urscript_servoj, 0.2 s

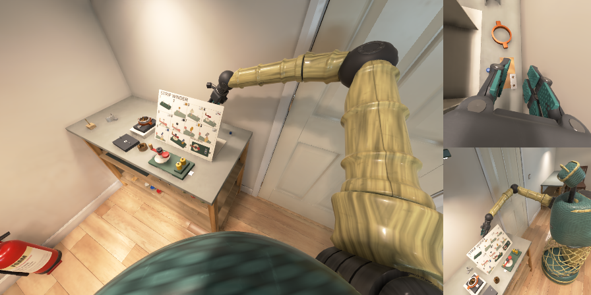R joints 115 34 55 90 93 38 18, 952 -131 173, 53 25 -81, 58 -80 13, 37. Torso joints 584. Base. Camera 130 -17 635, 69 -14 -71, -20 -98 0
servoj([2.0127, 0.5975, 0.9539, 1.5662, 1.6261, 0.6711, 0.3217])
rq_move(172)
set_torso([0.584])
set_base([0.000, 0.000, 0.0000])

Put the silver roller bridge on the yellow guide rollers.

servoj([1.9060, 0.6088, 0.9987, 1.4903, 1.7142, 0.6301, 0.0518])
set_base([0.000, 0.000, -0.0001])
